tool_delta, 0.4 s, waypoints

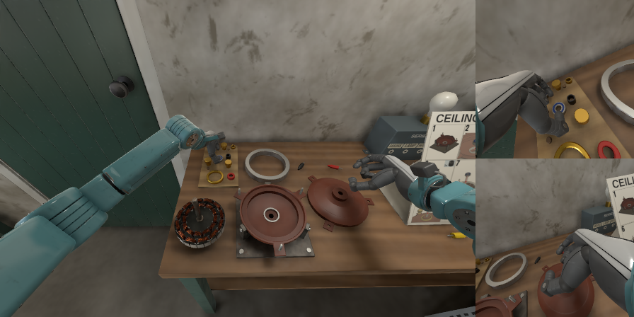R 282 340 309, -62 65 44, 57 0 82, 27, tips 16 18 106, 16 76 108, 6 44 74. L -69 444 495, 34 94 3, 10 0 -99, 24, tips 16 -20 106, 16 -74 108, 6 -44 74. Base. Head 0 43. Camera 477, 0 68 73, 100 0 0

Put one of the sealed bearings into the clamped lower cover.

R500500500500500500501t500500500i500500500m500499500 L493500527500500500500t500500500i500500500m500500500 B500500500 E500500
